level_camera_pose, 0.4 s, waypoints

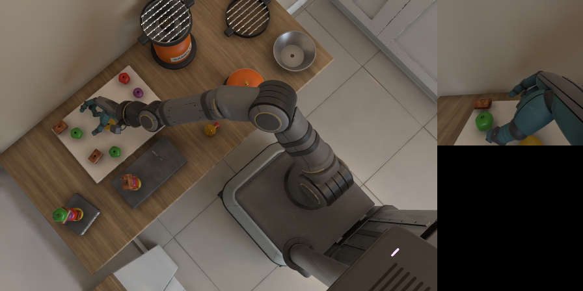R -351 1018 235, -72 56 -41, -50 0 87, 41, tips 12 3 105, 12 75 106, 5 36 62. Base. Camera 1084, 0 99 16, 100 0 0
R412754309428556459450500587041t500500500i500500500m500500500 B500500500

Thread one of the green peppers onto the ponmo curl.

R404759304428556459450500587034t500506500i500497500
